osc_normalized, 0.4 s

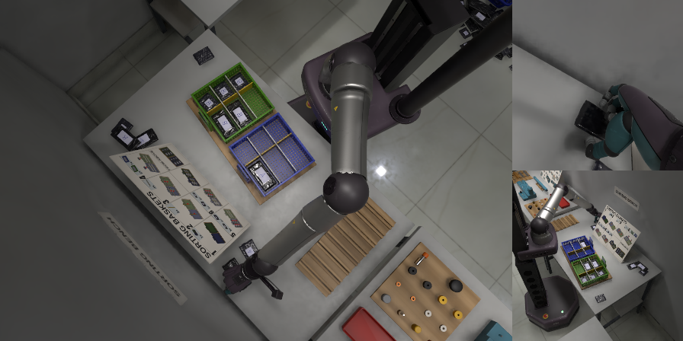R 603 395 767, 0 0 -100, 99 17 0, 40, tips 15 9 116, 15 84 117, 6 44 74, -10 40 66, -21 39 59. Base. Camera 473 262 1972, -7 -15 -99, -89 45 0

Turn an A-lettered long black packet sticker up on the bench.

[0.000, 0.000, -0.044, 0.000, 0.000, 0.000, 0.37, -0.001, 0.028, -0.038, 0.006, -0.031, -0.036, 0.000, 0.000, 0.000, 0.000, 0.000, 0.000, 0.000, 0.000, 0.000, 0.000, 0.000, 0.000]
